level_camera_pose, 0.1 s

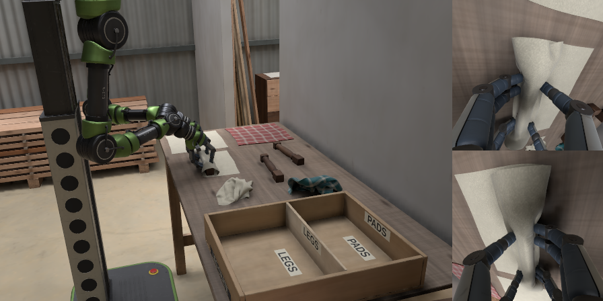R -118 658 1628, 25 95 17, -93 29 -22, 27, tips 0 -27 145, 12 17 147, -12 17 147. L -142 660 1739, 31 95 -2, 92 -29 28, 28, tips 0 28 145, 12 -15 146, -12 -18 147. Base. Camera 685, -2 35 94, 100 4 0
R471665657525595517407529478027t500500500i500500500m500500500 L465665685531595498592471528028t500500500i500500500m500500500 B500500500

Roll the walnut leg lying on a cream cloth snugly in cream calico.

R471664657520597515405523477012t500516496i500488496m500489496 L465665685526597497593476528013t500485496i500511496m500512496
